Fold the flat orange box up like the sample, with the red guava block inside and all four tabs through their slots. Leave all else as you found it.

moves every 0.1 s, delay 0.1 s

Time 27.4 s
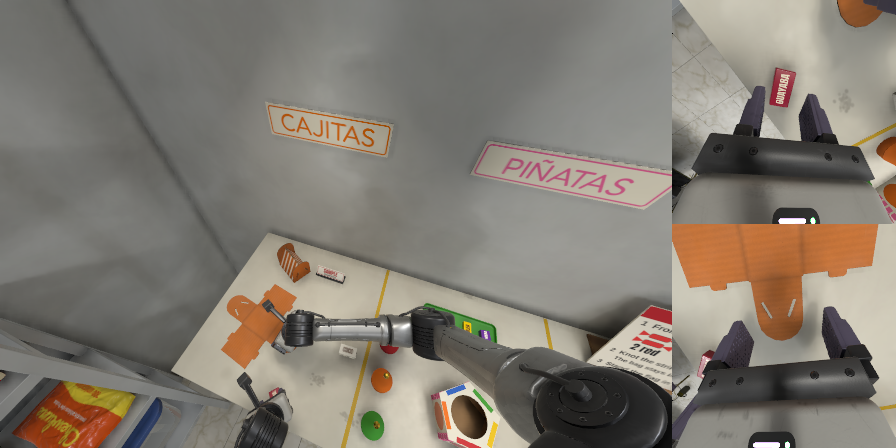C550 R458703307463590522548498587086e556655291 L458703263484592535588497547044e432656172

R497503500499502500500
L500500500500500500500
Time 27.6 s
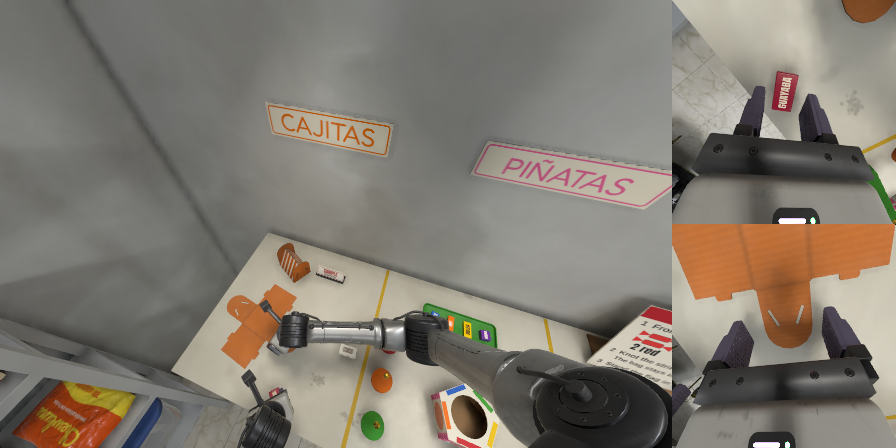C550 R456705307464591522551500586086e554655290 L458704263483592535589500545044e432656173

hold
R500502501 L500502501
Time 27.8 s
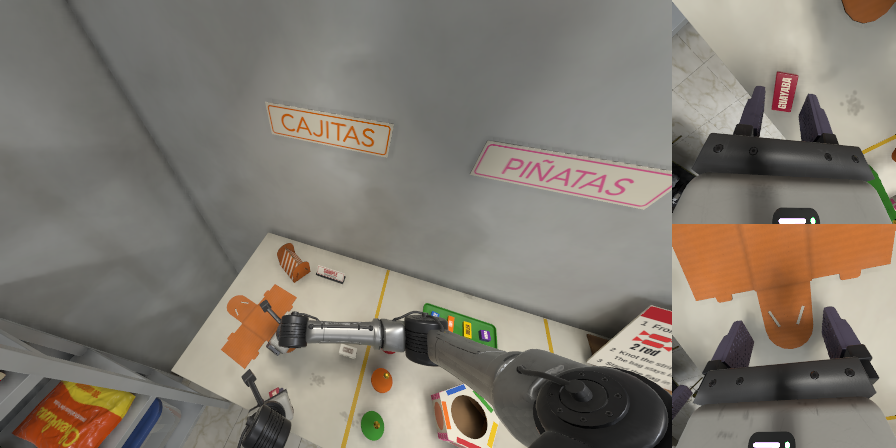C550 R457705306464591522551500586086e554655290 L458704263483592535589500545044e432656173

R498511502 L499511503
R496519503 L499520505
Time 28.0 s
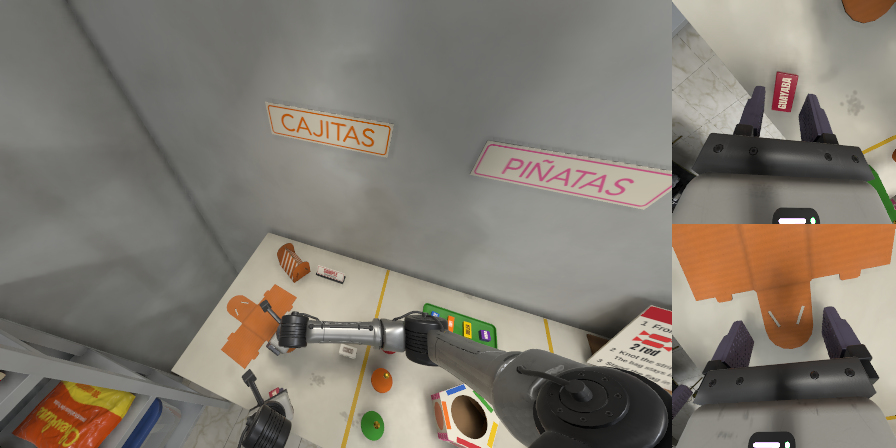C550 R456705307464591522551500586086e554655290 L458705264483592535589500545044e433657173

R497521502 L499522504e504501505
R498518501 L500519502e502500504
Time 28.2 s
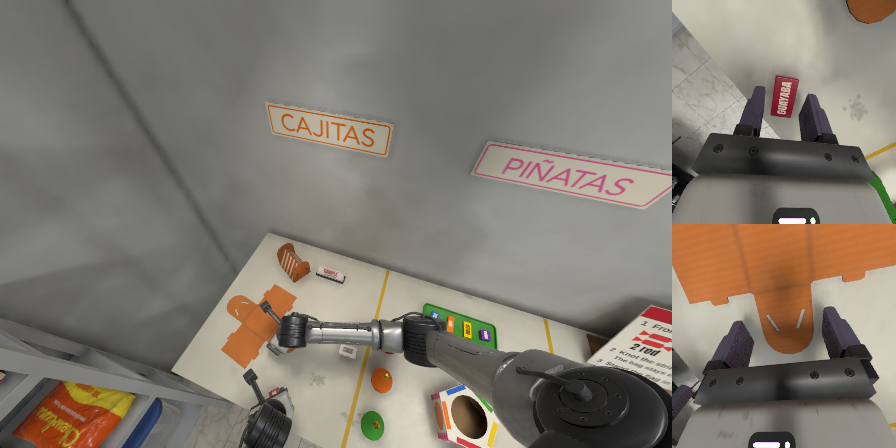C550 R456710307464591522551500586086e552655289 L458709265483592535589500545044e434657174

R500512500 L500512501e502500502
R500506500
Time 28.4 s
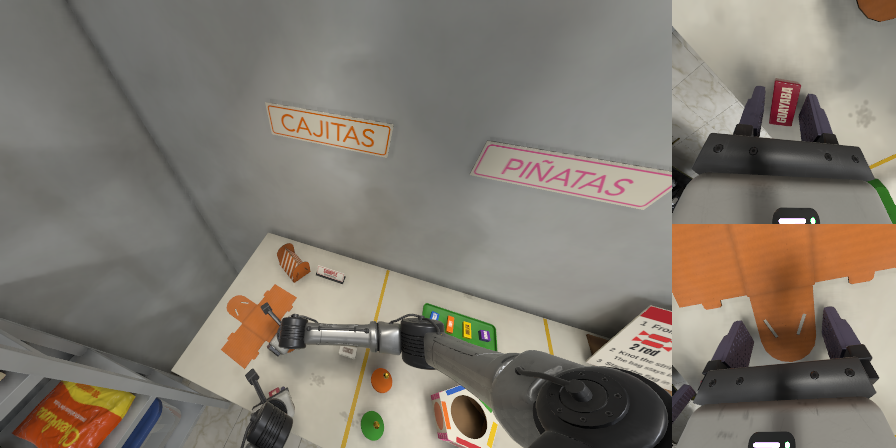C550 R455714308464591522551500586086e551656288 L457713265483592535589500545044e434657175

L500501500
hold
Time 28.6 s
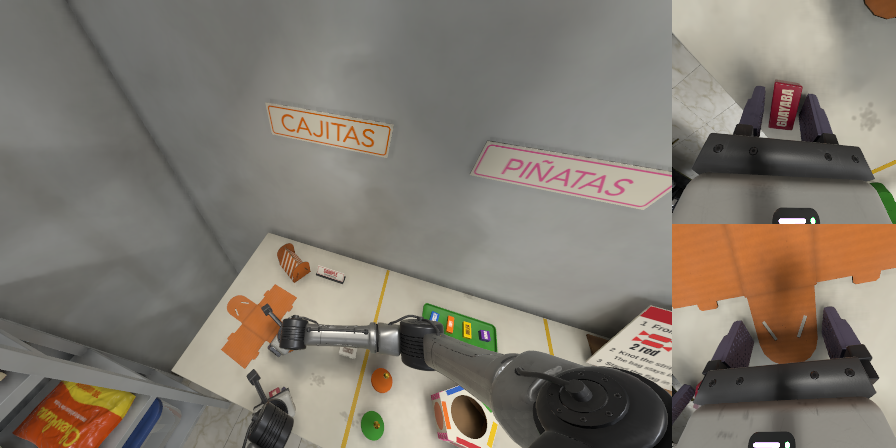C550 R455715307464591522551500586086e551656288 L458714265483592535589500545044e434657175

R500500500500500500487 L499500500500500500483
hold
hold
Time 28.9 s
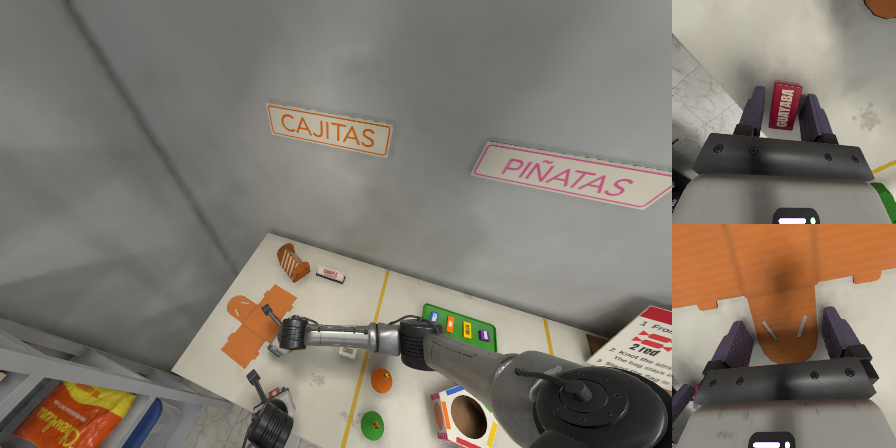C550 R455715307464591522551500586086e551656288 L457714265483592535589500545044e434657175

hold
hold
